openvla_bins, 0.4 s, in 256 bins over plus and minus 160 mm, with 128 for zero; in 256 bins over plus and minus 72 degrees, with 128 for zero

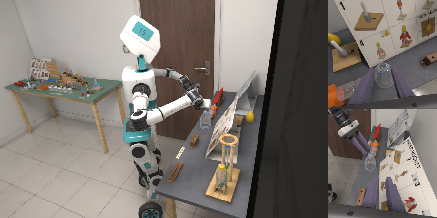R 256 -3 1385, 40 22 89, 89 14 -43, 18. L 298 -10 1722, 55 83 -3, -65 41 -64, 44. Base. Camera 987, -9 -88 -47

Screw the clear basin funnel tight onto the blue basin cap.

128 128 128 128 128 128 36 142 149 126 128 128 128 83 128 128 128
